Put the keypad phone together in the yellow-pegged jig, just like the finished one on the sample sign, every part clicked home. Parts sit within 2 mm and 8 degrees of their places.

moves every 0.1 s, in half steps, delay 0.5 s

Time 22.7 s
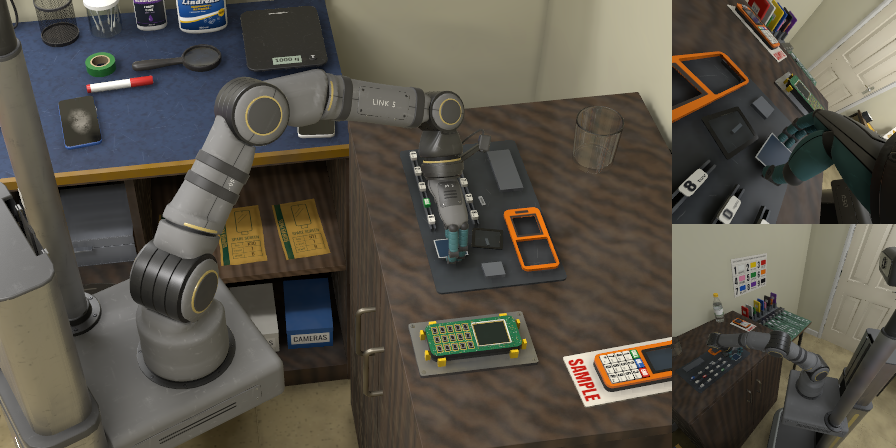C544 R541815564500600500513500401033t513518604i517563605m503564605e466745561

Rt500502501i500497501m500496500
Rt500503500i500495500m500495500
Rt500504500i500494500m500494500
Rt500504500i500494500
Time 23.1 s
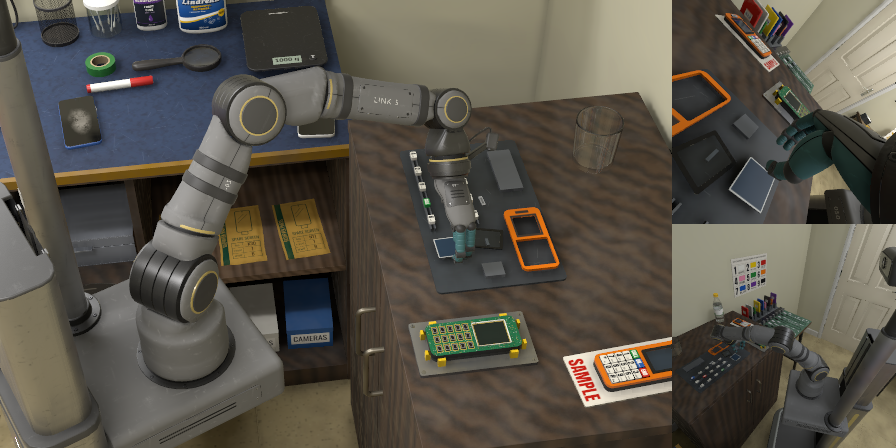C544 R544809553500600500513500401025t513522604i517558605m503561605e465741556

Rt500504500i500494500m500495500
Rt500504500i500494500m500494500
Rt499504500i500494500m500494500
Rt499504500i500494500m500494500
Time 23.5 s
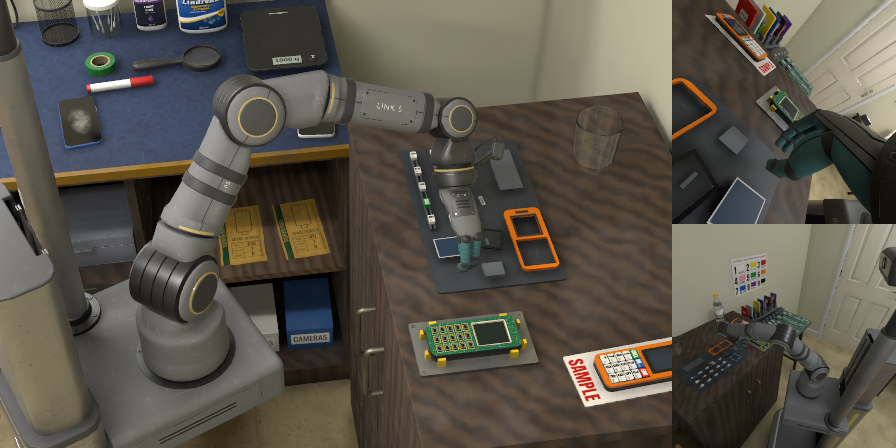C544 R544809550500600500513500401017t513524604i517554605m503555605e465741555

Rt500501500i500497500m500499500
R497498510t500493500i500511500m500509500
R492496529500498500500t500487500i500516499m500513499
R486500555t500483500i500520500m500517500
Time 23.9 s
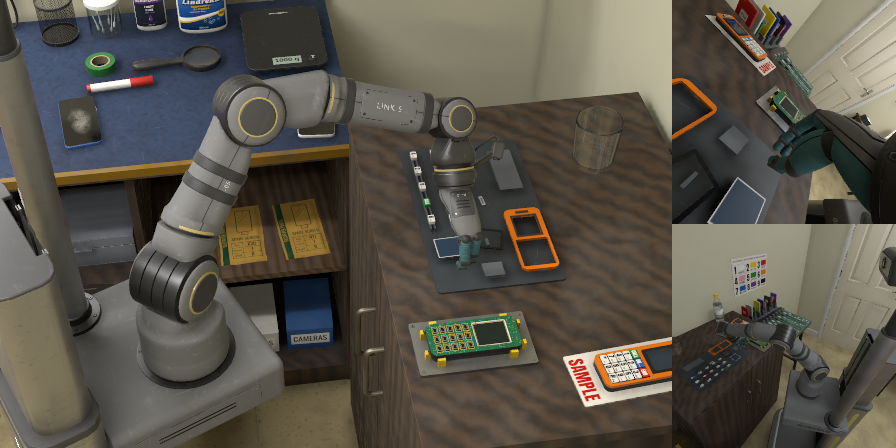C544 R544809550500600500513500401007t513528604i517548606m503549606e465741555

R483506573500496500500t500481500i500520499m500516500
R485518567i500515499m500515500
R489530543
R495528518
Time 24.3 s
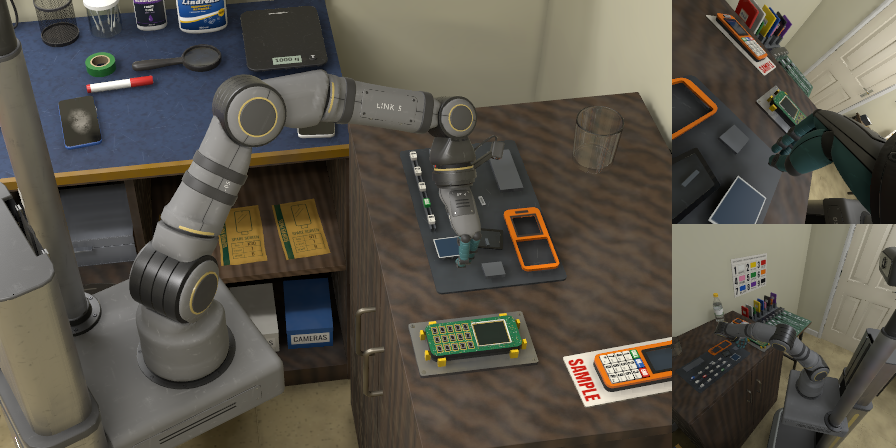C544 R544808551500600500513500401009t513528605i517548607m503551606e465741555

Ri500501500
hold
hold
hold
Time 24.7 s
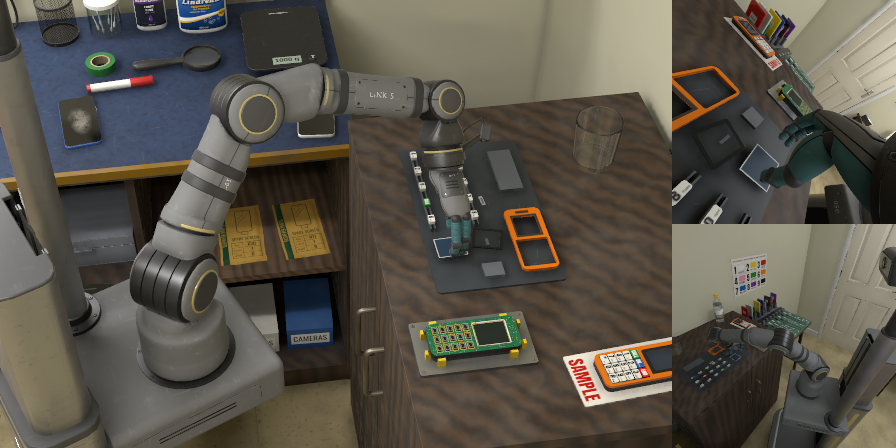C544 R541811564500600500515500401051t513508605i518572605m503571605e464744560

R502508500500498500500
R502518500
R500522500
R500520498
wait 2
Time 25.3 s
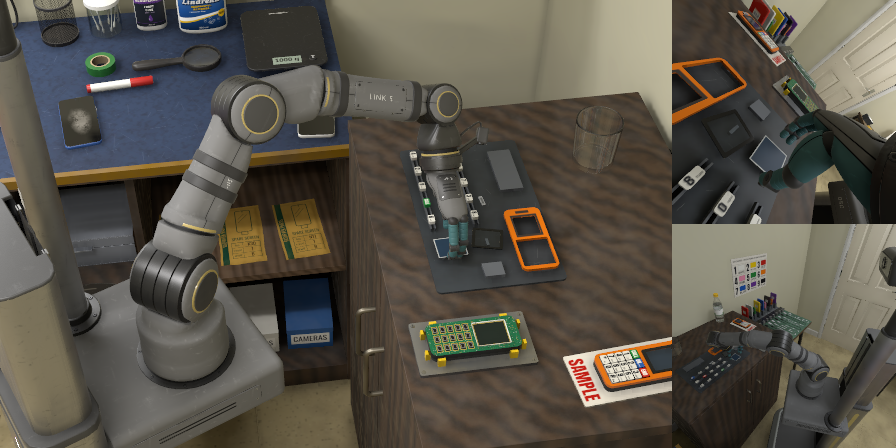C544 R541813564500600500515500401054t513506605i518573605m503573605e465744561

hold
Rt500503500i500496500m500497500
Rt500505500i500494500m500495500
Rm500495500
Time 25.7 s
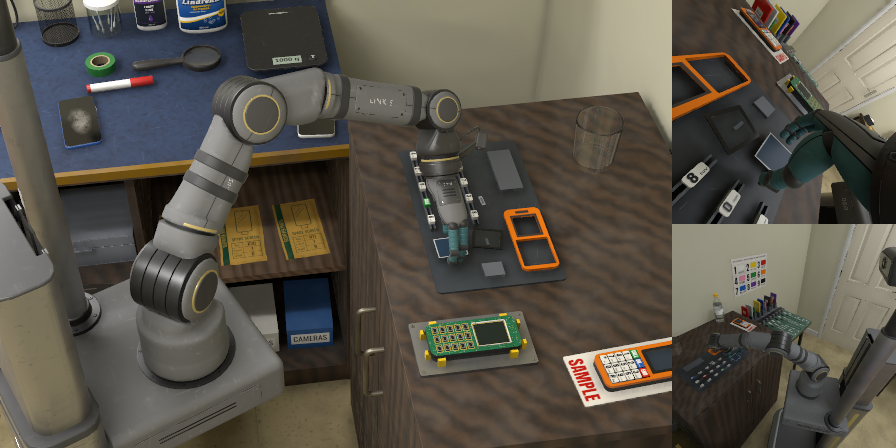C544 R541817564500600500516500401054t513506605i518573605m503573605e465745561

Rt500505500i500495500m500495500
Rt500504500i500495500m500495500
Rt500504500i500495500m500495500
Rt500499500i500495500m500495500
Rt500501500i501500500m500499500
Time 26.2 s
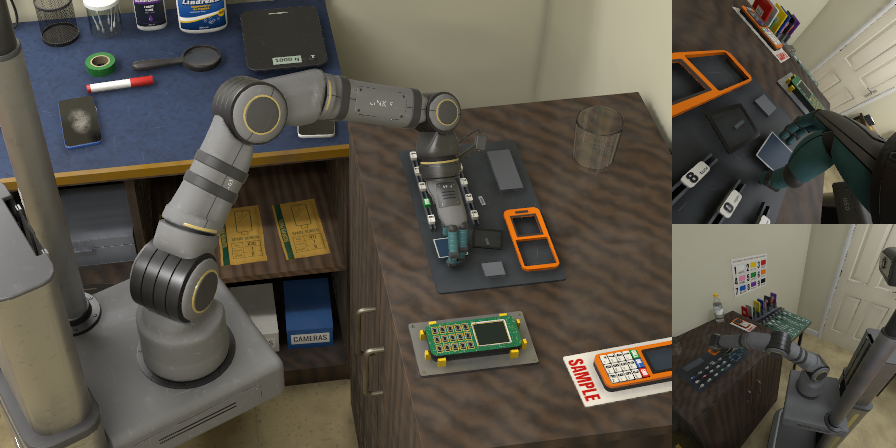C544 R541817564500600500516500401047t513509605i518569605m503570605e465745561

Rt500506500i500498500
Rt501509499i500498500
Rm500499499
R502488500t500508499i500495499m500496499
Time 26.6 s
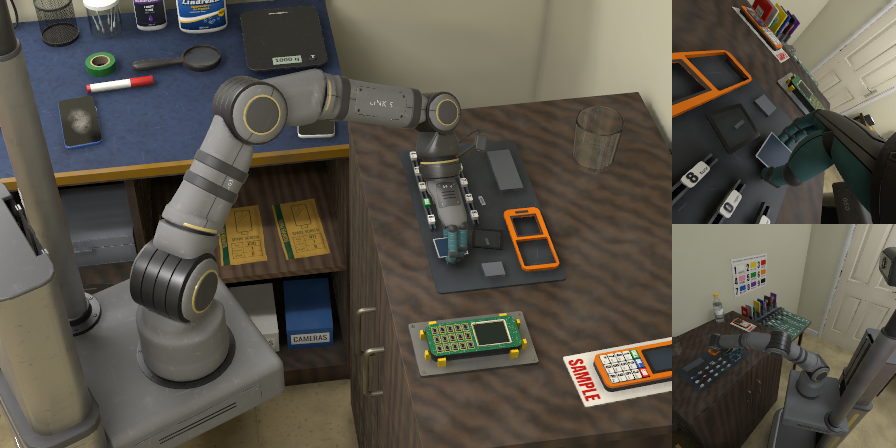C544 R541817564500600500516500401040t513512605i518564605m503565605e465745561

R502476496i500494499
R506462476
R513456451
R521464422500502500500
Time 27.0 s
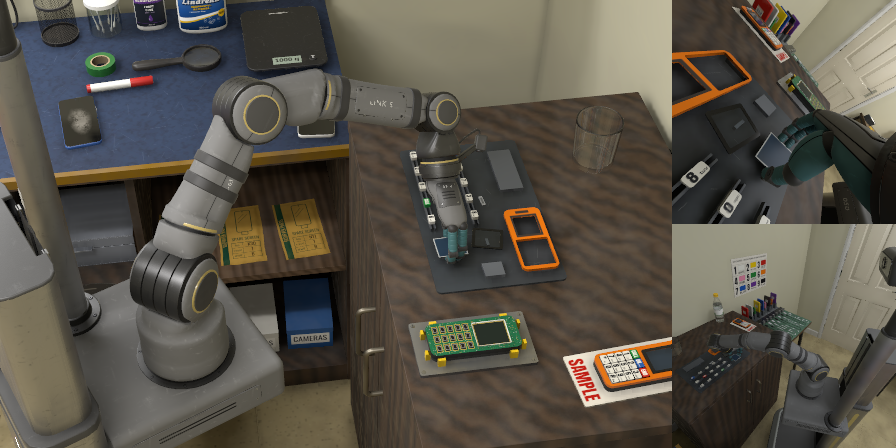C544 R541817564500600500516500401039t513513605i518564605m503565605e465745561

R525478404
R527490392
R528496388500502500500
R528498388
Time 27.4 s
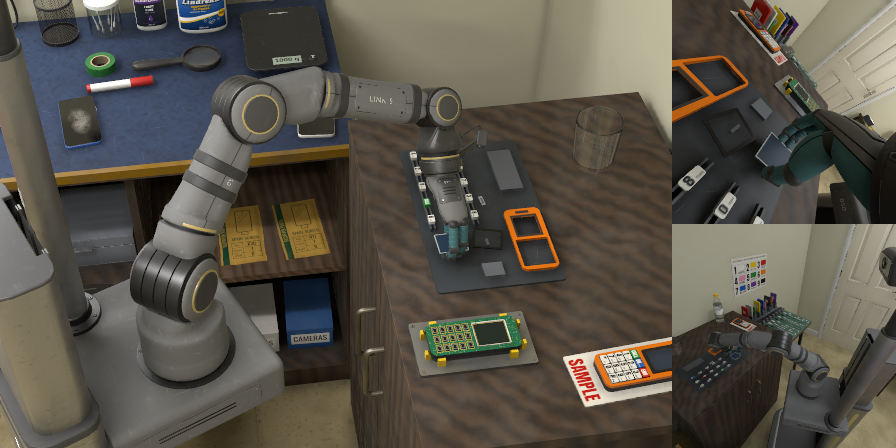C544 R541814563500600500516500401038t513513605i518564605m503564605e465744560

R528500388
R527502394
R524508406500502500500
R517514431
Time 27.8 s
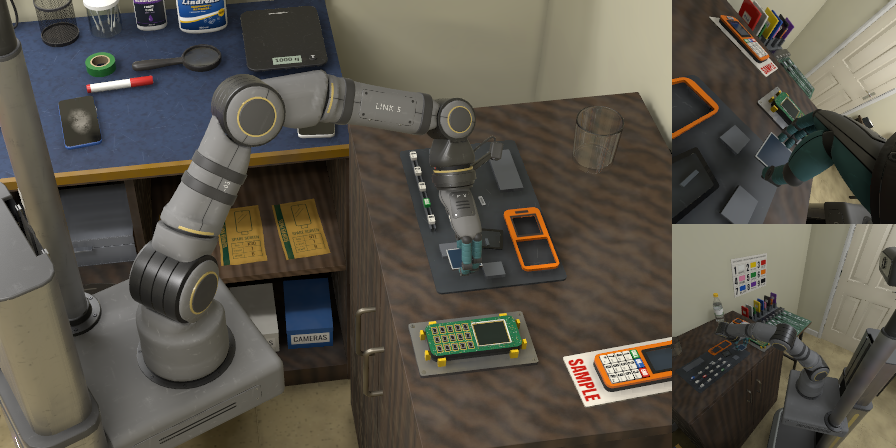C544 R545809547500600500515500401038t513513605i518564605m503564605e465740554

R511520455
R505516480
hold
hold
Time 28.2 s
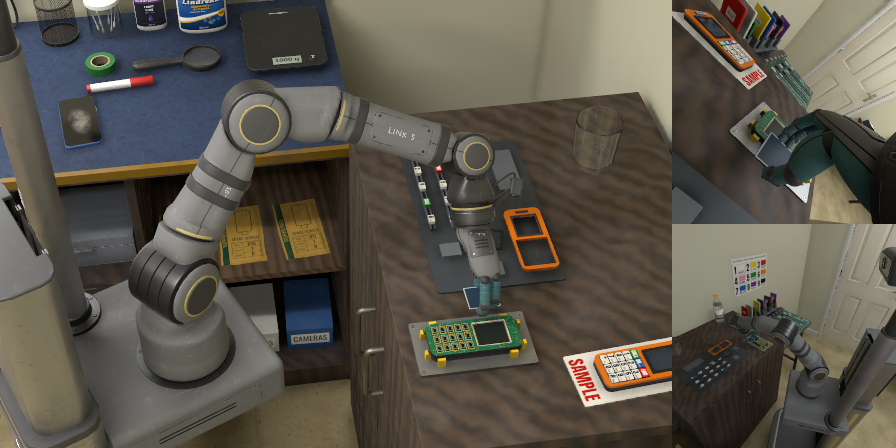C544 R550809527499600500515500401038t513513605i518564605m503564605e469738549

hold
R500502498500500498500
R500506496
hold
